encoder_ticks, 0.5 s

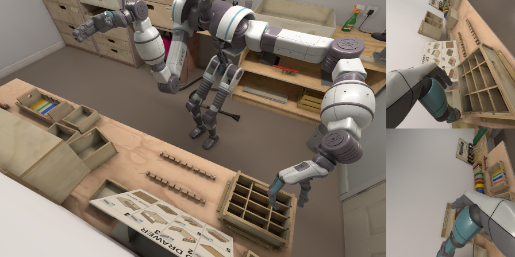R joints 70 -21 -4 132 -11 -91 96, 731 -37 538, 72 69 8, 67 -67 -32, 119, tips 21 -14 152, 30 130 154, 6 130 155. L joints 84 102 -68 82 133 -39 -97, 586 854 197, 41 39 -82, -69 72 0, 72, tips 22 -12 153, 30 -104 155, 6 -104 155. Torso joints 419. Base. Camera 982 757 849, -46 -44 -77, -71 70 3
2848,1804,1998,3546,1927,1008,3135,119,21,-14,152,30,130,154,6,130,155,2998,3210,1280,2985,3565,1606,948,72,22,-12,153,30,-104,155,6,-104,155,419,0,0,2048

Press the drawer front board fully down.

done
